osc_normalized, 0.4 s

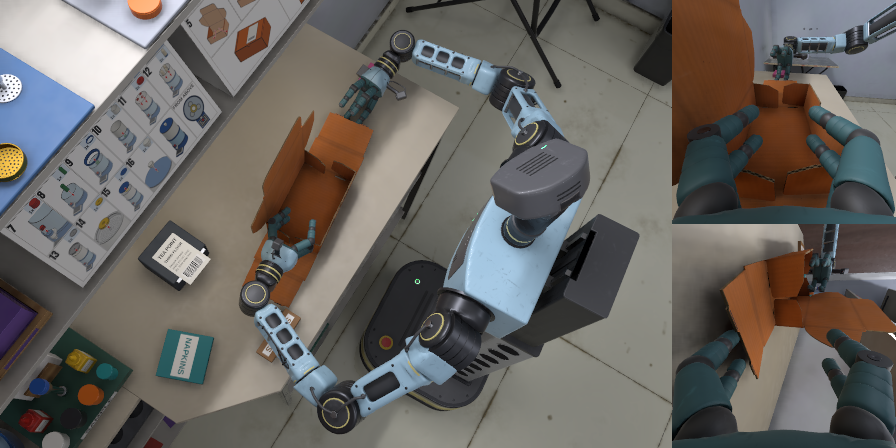R 516 -230 71, 16 95 -26, 5 26 96, 90, tips 18 -54 131, 19 53 131, -19 53 131, -19 -53 131. L 481 105 92, 5 -98 -17, -100 -5 2, 51, tips 19 33 131, 19 -34 132, -19 -33 130, -19 34 131. Base. Camera 225 529 1491, 12 -31 -94, -88 -48 5

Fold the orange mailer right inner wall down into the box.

[-0.011, 0.144, 0.248, 0.000, 0.000, 0.000, -0.62, 0.000, 0.000, 0.000, 0.000, 0.000, 0.000, 0.000, 0.000, 0.000, 0.000, 0.000, 0.000, 0.000, 0.000, 0.000, 0.000, 0.000, 0.000, 0.08, 0.000, 0.000, 0.000, 0.000, 0.000, 0.000, 0.000, -0.004, 0.007, 0.000, 0.000, 0.000, 0.000, 0.000, 0.000]
